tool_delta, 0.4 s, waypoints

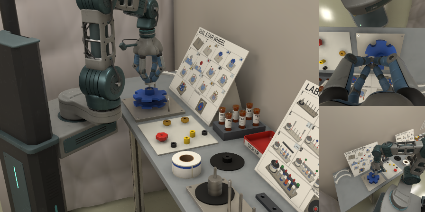R -57 542 1524, 1 100 -1, 43 0 90, 19, tips 0 -19 156, 20 0 156, 0 19 156, -19 0 156. Base. Camera 687, -1 40 92, 100 4 0

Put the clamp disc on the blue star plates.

R518531503500501501485t500505497i491500496m500491496r509500496
